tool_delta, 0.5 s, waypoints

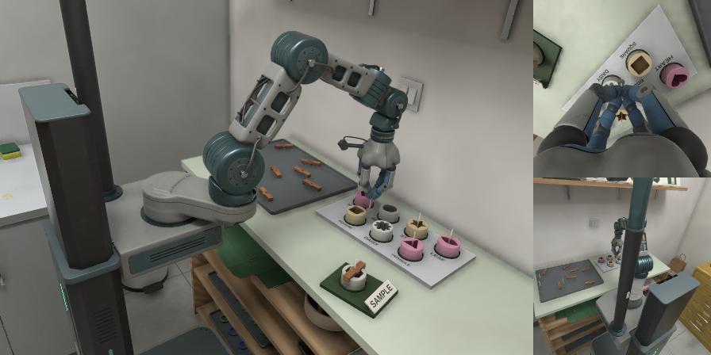R 310 576 1020, -1 100 0, 79 0 62, 0, tips 0 -8 159, 8 0 158, 0 9 159, -9 0 158. Base. Camera 713, 1 47 88, 100 -3 0

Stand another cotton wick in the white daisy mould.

R452509512500499500500t500513493i482500490m499478487r515500492 B500500500
